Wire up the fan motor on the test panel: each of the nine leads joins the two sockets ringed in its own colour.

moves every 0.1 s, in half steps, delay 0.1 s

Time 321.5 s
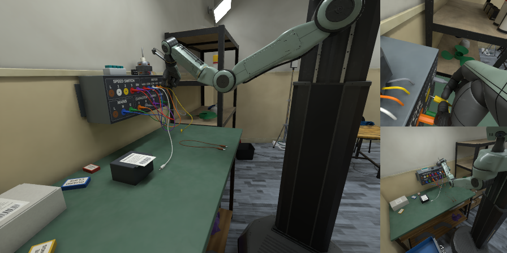C516 R461514517458590506546515587000t523542628i525567631m508555575r487552567e540504449

R496498502
R497496500
R496496502
R498496503
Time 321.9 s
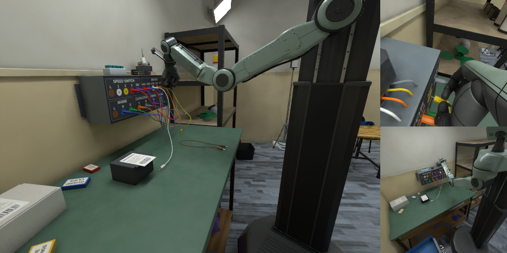C516 R460514517458590506546515587000t522542628i525567631m508555575r487552567e539503450

R499496504t501506498i501494497
Rt501505498
hold
hold
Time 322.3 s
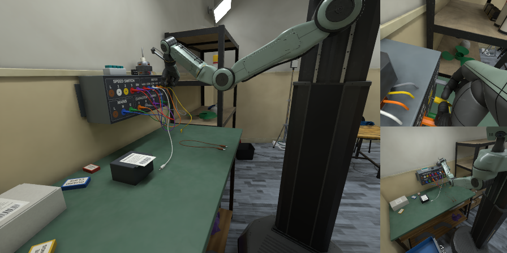C516 R460513518458590506546515587000t522542629i525567631m508555575r487552567e539502450

hold
hold
Rt501506498m500499501r500499501
R496498502t501510496i501491495m500499502
